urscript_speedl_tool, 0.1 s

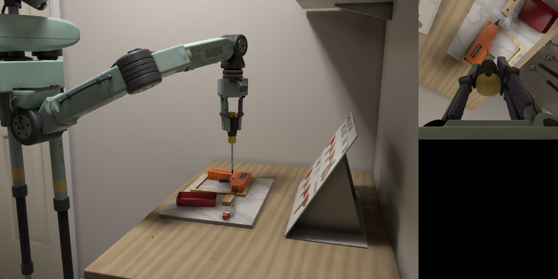R 74 229 1315, 0 100 0, -93 0 -36, 31. Camera 449, 0 21 98, 100 0 0

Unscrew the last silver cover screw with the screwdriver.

speedl(in_tool([0.000, 0.000, 0.000, 0.00, 0.00, 0.00]), a=5)
rq_move(254)
